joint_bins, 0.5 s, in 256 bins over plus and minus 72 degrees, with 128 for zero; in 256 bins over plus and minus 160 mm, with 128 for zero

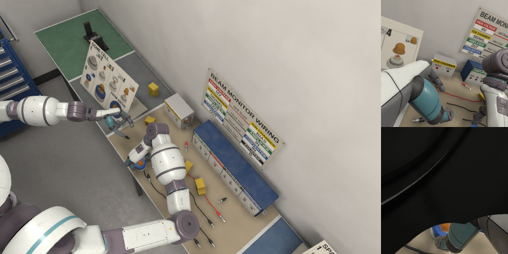R joints 57 37 -61 99 96 -100 -94, 508 -112 924, -1 0 -100, -88 48 1, 48, tips 21 21 153, 34 89 154, 8 89 154. L joints 50 54 -60 120 48 -34 79, 590 27 1028, -5 -78 -63, -100 7 0, 29, tips 21 -24 153, 22 -92 155, 9 -54 92. Torso joints 559. Camera 116 -538 2293, 46 21 -86, 53 -85 8

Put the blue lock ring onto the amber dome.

115 140 140 141 120 162 178 70 128 128 128 128 128 128 128 128 128 128 128 128 128 128 128 128 64 128 128 128 128 128 128 128 128 128 128
